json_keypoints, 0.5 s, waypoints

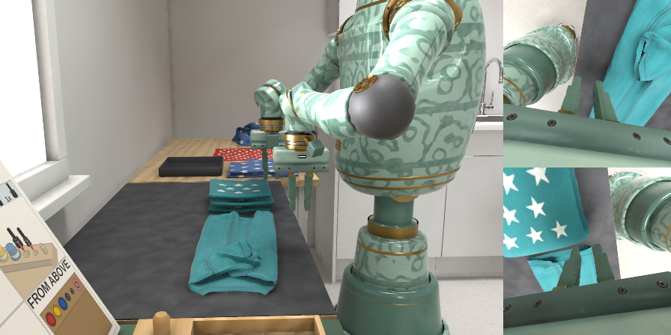R 305 -99 913, 0 1 -100, -100 2 0, 21. L 270 192 910, 0 0 -100, 100 -2 0, 20. Base. Camera 411 1138 1180, -4 -98 -20, -100 4 -1
{"right": {"points": [305.0, -99.9, 1032.8, 325.2, -99.6, 912.8, 284.7, -98.6, 912.8]}, "left": {"points": [270.1, 192.4, 1030.3, 289.6, 192.0, 910.2, 249.8, 193.0, 910.3]}, "base": [0.0, 0.0, 0.000]}

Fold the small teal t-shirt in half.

{"right": {"points": [306.1, -92.0, 1033.2, 331.4, -96.8, 913.3, 282.5, -84.2, 913.1]}, "left": {"points": [311.5, 171.4, 1036.2, 334.1, 164.4, 915.9, 285.9, 177.2, 916.5]}, "base": [0.1, 0.1, 0.000]}
